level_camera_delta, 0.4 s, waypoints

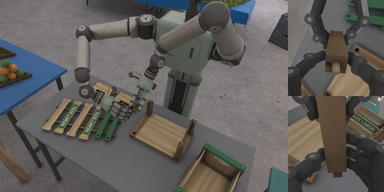R -37 805 715, 90 36 -24, -6 -43 -90, 23, tips 0 -21 144, 23 20 146, 0 20 146, -23 20 146. L 0 750 739, -42 83 -36, 5 42 91, 26, tips 0 23 145, 23 -99 132, 0 -21 147, -23 -103 129. Base. Camera 1827, 4 69 72, 100 -6 0

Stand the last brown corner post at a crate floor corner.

R501500501500500500485t500525489i500485495m500486495r500486496 L498505497500500500481t500473487i500507505m500537480r500508507 B500500500
